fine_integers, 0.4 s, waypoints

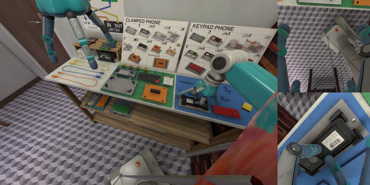R 221 -424 37, 0 0 -100, 67 -74 0, 12, tips 0 -14 121, 94 0 110, 0 11 119, -94 0 111. L 416 -47 302, 0 0 -100, 0 -100 0, 126, tips 0 73 123, 73 0 123, 0 -73 123, -73 0 123. Base. Camera 141 -40 417, 55 -33 -77, -52 -85 0
22092,-42405,3680,-29295,-11326,-63,1179,0,-1427,12060,9433,0,11023,0,1092,11930,-9386,0,11071,41594,-4661,30159,31416,14,-20,12610,0,7273,12312,7281,0,12308,0,-7281,12308,-7281,0,12308,0,0,0

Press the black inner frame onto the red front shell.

22102,-42416,2127,-29292,-11327,-57,2818,0,-2079,12397,9530,0,10887,0,2171,12412,-9625,0,10850,41561,-4657,30170,31413,11,-12,12610,0,7274,12311,7282,0,12307,0,-7282,12307,-7282,0,12307,0,-1,1
